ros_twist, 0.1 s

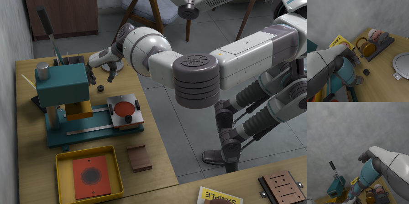R 717 -93 430, 22 89 -41, 96 -12 25, 119, tips 21 -14 152, 30 130 154, 6 130 155. L 739 108 84, -1 1 -100, -100 -10 1, 46, tips 21 -25 153, 34 -91 155, 9 -91 154. Camera 621 1085 1017, -7 -68 -73, -100 1 9

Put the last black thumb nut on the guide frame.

right_twist: {linear: {x: 0.001, y: 0.001, z: 0.000}, angular: {x: 0.00, y: 0.00, z: 0.00}}
right_gripper: {position: 0.119}
right_thumb: {thumb_x: 0.000, thumb_y: 0.000, thumb_z: 0.000}
right_index: {index_x: 0.000, index_y: 0.000, index_z: 0.000}
right_middle: {middle_x: 0.000, middle_y: 0.000, middle_z: 0.000}
left_twist: {linear: {x: 0.021, y: -0.031, z: -0.049}, angular: {x: 0.00, y: 0.00, z: 0.00}}
left_gripper: {position: 0.046}
left_thumb: {thumb_x: 0.000, thumb_y: 0.000, thumb_z: 0.000}
left_index: {index_x: 0.000, index_y: 0.000, index_z: 0.000}
left_middle: {middle_x: 0.000, middle_y: 0.000, middle_z: 0.000}
